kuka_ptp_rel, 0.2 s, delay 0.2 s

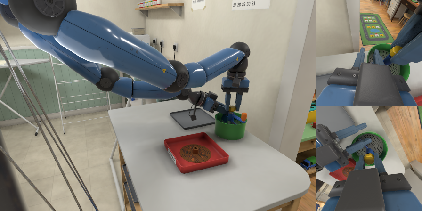R joints 1 52 51 0 -103 -48, 707 -226 124, 0 0 -100, 73 -69 0, 30. L joints -29 40 44 17 -20 -18, 746 -178 82, 74 -52 -42, -58 -82 0, 29. Torso joints 681. Base. Camera -9 -698 476, 54 75 -39, 81 -59 -2

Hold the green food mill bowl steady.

R: PTP_REL {A1 0.03, A2 -0.11, A3 0.14, A4 0.00, A5 -0.02, A6 -0.03}
R: GRIP(0.0)
L: PTP_REL {A1 -0.02, A2 -0.15, A3 0.32, A4 -0.17, A5 -0.12, A6 0.17}
L: GRIP(0.0)
